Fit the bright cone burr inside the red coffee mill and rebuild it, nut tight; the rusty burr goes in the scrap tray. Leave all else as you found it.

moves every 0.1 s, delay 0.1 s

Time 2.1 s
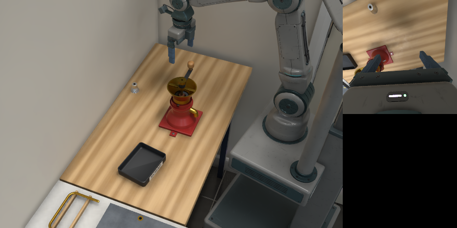C546 R514746570500600500558500582110e588658531

hold
R500494500500502500500
R500484499500505500460
R500474495500509500460
R500467489500513500460
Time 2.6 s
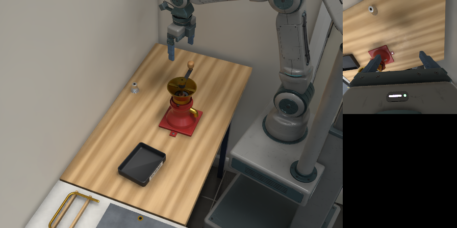C546 R514742569500600500562500579093e589658531

R500468481500516500465
R500475472500517500500
R499484465500517500500
R499492461500516500500
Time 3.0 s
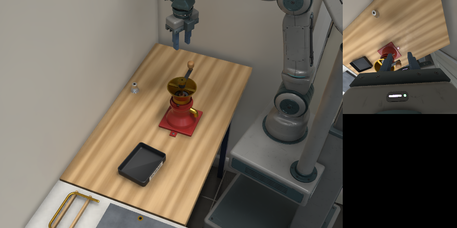C546 R514730560500600500578500562043e594657527

R499497460500516500500
R499499460499517500500
R499500460499517500500
R499501460500517500500
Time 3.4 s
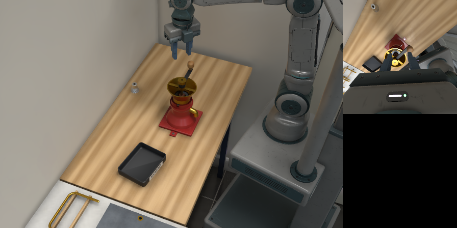C546 R514729543500600500591500541043e598656522

R499502465500515500500
R499505473499511500500
R499505484499507500500
hold
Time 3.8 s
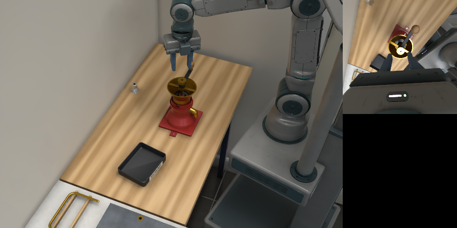C546 R513730529500600500597500523043e600656520

hold
hold
R500501500500501500500
R501507500500506500500
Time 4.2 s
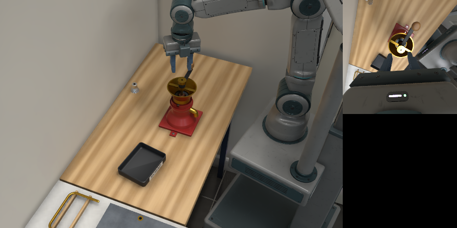C546 R513730529500600500598500521043e600656520

R502513501500512500500
R503517501500515500500
R502518501500516500500
R502518500500515500500
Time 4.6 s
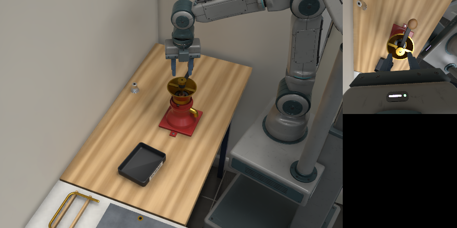C546 R514736529500600500600500504043e599656520

R501517500500514500500
R501515500500509500500
R500512501500504500500
R500507500
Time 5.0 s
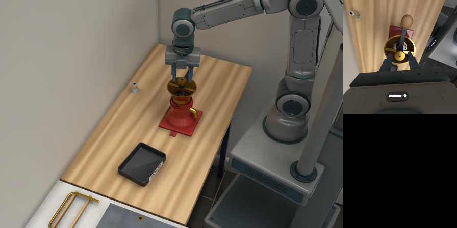C546 R515743529500600500599500487043e598656521

hold
hold
R500500500500500500460
R500500501500500500460
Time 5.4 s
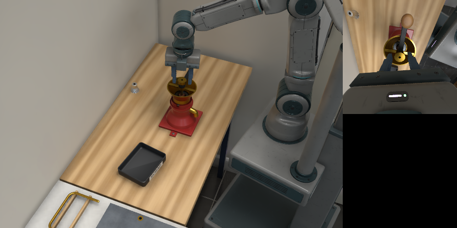C546 R515744529500600500599500487040e597656521

R501500501500500500472
hold
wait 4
R500500500500478500500
R500500500500457500500
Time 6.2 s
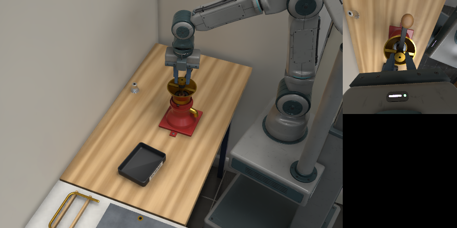C546 R514744529500600500599500486028e597656521

R500500500500448500500
R500500501500447500500
R500500501500447500500
R500500501500447500500
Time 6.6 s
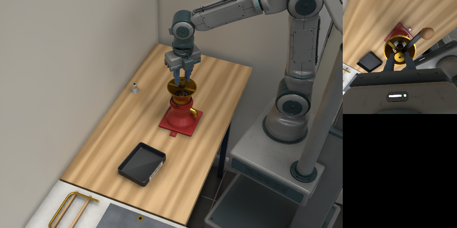C546 R514744529500600500585500553028e597656521

R500500501500447500500
R500500500500448500500
R500500500500448500500
R500500500500447500500
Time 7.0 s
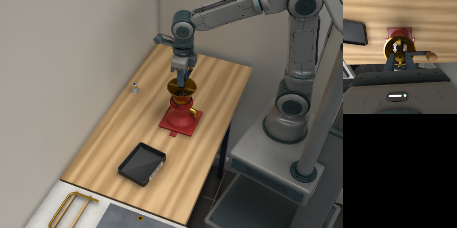C546 R514744529500600500523500597028e597656521

R500500501500447500500
R500500501500447500500
R500500501500447500500
R500500501500447500500
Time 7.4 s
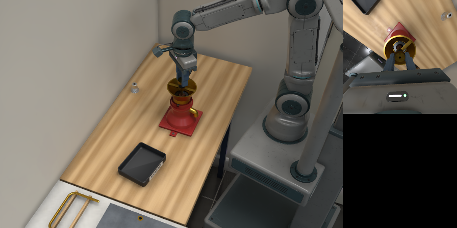C546 R514744529500600500448500586028e597656521

R500500500500447500500
R500500500500448500500
R500500500500448500500
R500499501500447500500
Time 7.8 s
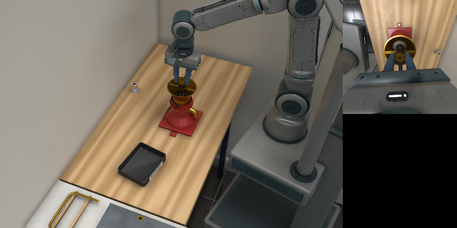C546 R514744529500600500403500525028e597656521

R500499501500447500500
R500499501500447500500
R500499501500447500500
R500499500500451500500
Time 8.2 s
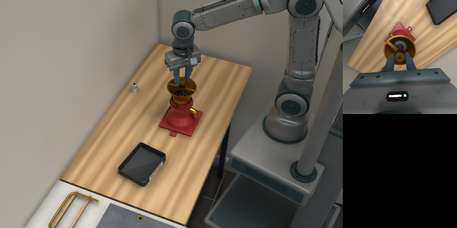C546 R514744529500600500414500450028e597656521

R500499500500469500500
R500499500500488500500
hold
hold
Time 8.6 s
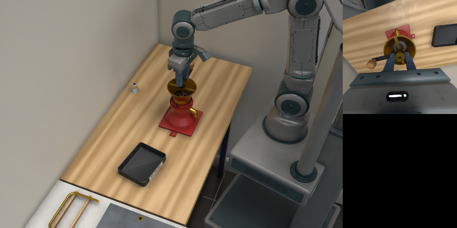C546 R514744529500600500446500416028e597656521

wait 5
R500499501500500500511
hold
hold
hold
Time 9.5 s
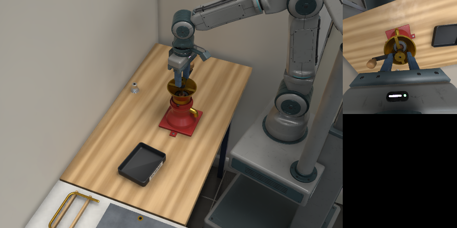C546 R514744529500600500446500416039e597656521

R501500500500513500500
R501500500500534500500
R500500500500550500500
R500500500500555500500
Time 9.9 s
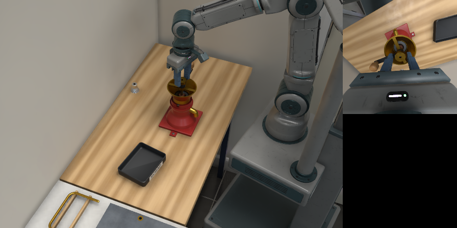C546 R515744529500600500429500430039e597656521

R500500500500556500500
R500499500500556500500
R500500500500556500500
R500500500500556500500
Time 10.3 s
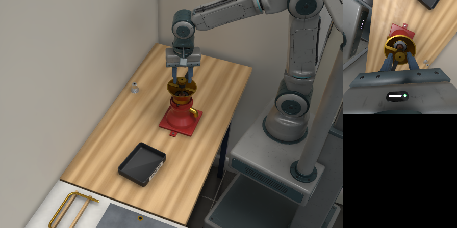C546 R515744529500600500400500504039e597656521

R500500500500555500500
R500500500500555500500
R500500500500556500500
R500500500500556500500
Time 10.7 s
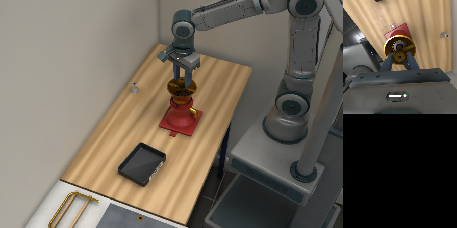C546 R515744529500600500435500576039e597656521

R500500500500556500500
R500500500500556500500
R500500500500556500500
R500500500500556500500
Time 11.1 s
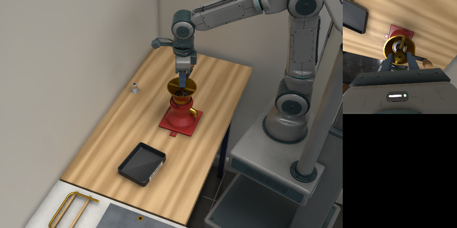C546 R515744529500600500512500599039e597656521

R500499500500556501500
R500499500500555501500
R501500500499555500500
R500500500499556500500
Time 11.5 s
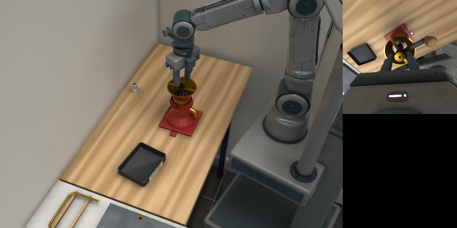C546 R515743529500600501581500559039e597656521

R500500500500556500500
R500500500500556500500
R500500500500556500500
R500500500500556500500
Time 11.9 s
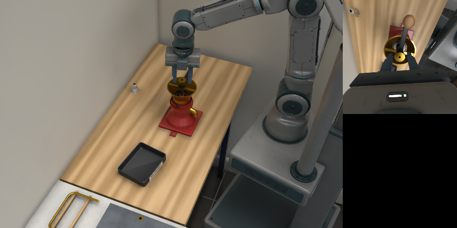C546 R515744529500600500598500481039e597656521

R500500500500556500500
R500500500500556500500
R500500500500543500500
R500500500500521500500
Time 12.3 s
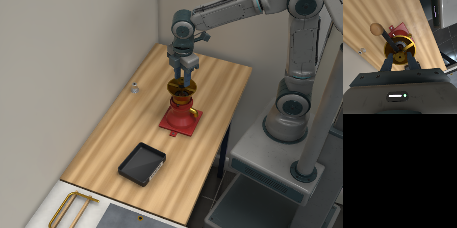C546 R515744529500600500552500415039e597656521

hold
hold
R500500500500500500461
hold
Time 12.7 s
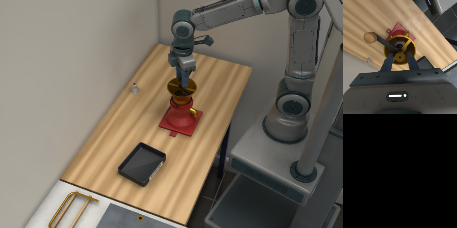C546 R514744529500600500535500406039e597656521

hold
hold
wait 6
R500501501500477500500
R500500501500454500500
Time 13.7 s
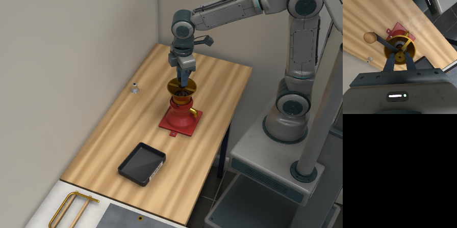C546 R514744529500600500538500408029e597656521

R500500501500445500500
R500500501500444500500
R500500501500444500500
R500500501500444500500
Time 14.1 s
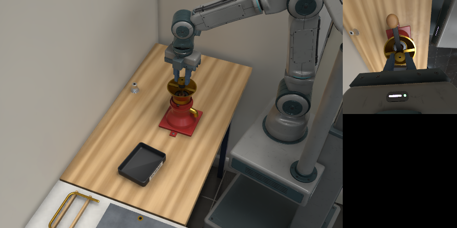C546 R514744529500600500593500464029e597656521

R500500501500444500500
R500500501500444500500
R500500500500444500500
R500500501500445500500
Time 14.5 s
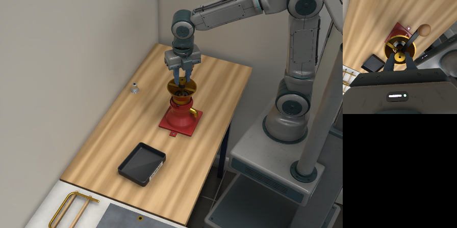C546 R514744529500600500590500544029e597656521

R500500501500445500500
R500500501500444500500
R500500501500444500500
R500500501500444500500
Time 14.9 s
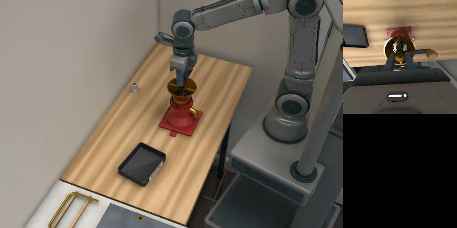C546 R514744529500600500529500596029e597656521

R500500501500444500500
R501500501500444500500
R501500501500444500500
R501500501500444500500
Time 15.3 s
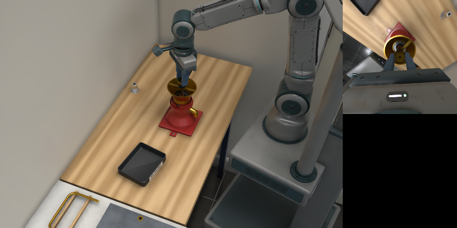C546 R514743529500600500450500586029e597656521

R501500501500444500500
R500500501500444500500
R500500501500444500500
R500500501500444500500
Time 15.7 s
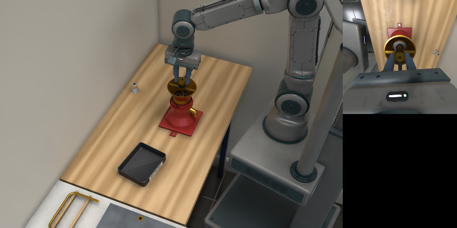C546 R514743529500600500402500522029e597656521

R500500501500444500500
R500500501501445500500
R500500501501445500500
R500500501500448500500
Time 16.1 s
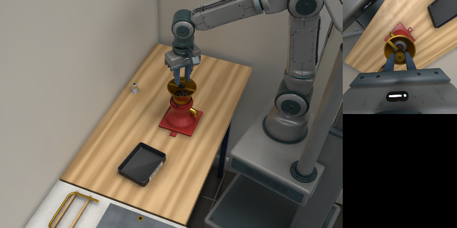C546 R514743529500600500417500444029e597656521

R500500501500466500500
hold
hold
hold
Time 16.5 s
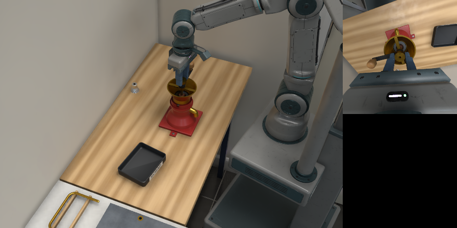C546 R514743529500600500446500416029e597656521

R500500501500500500510
hold
hold
hold
R501500499500513500500
